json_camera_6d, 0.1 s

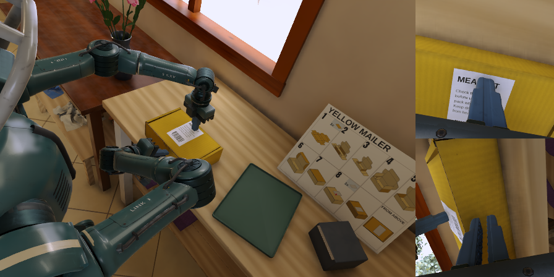R -151 54 912, 55 -1 83, -51 78 35, 8. L -46 -43 987, -17 67 72, 65 63 -43, 0. Base. Camera 773, 18 -67 -71
{"right": {"position": [-0.151, 0.054, 0.912], "rotation": [0.658, 0.620, -0.427, -0.513, 0.785, 0.349], "gripper": 0.008}, "left": {"position": [-0.046, -0.043, 0.987], "rotation": [0.740, -0.395, 0.544, 0.650, 0.628, -0.428], "gripper": 0.000}, "base": [0.000, 0.000, 0.000]}

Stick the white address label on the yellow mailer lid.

{"right": {"position": [-0.146, 0.055, 0.917], "rotation": [0.658, 0.620, -0.428, -0.515, 0.785, 0.345], "gripper": 0.009}, "left": {"position": [-0.060, -0.031, 0.984], "rotation": [0.737, -0.389, 0.553, 0.651, 0.628, -0.426], "gripper": 0.000}, "base": [0.000, 0.000, 0.000]}
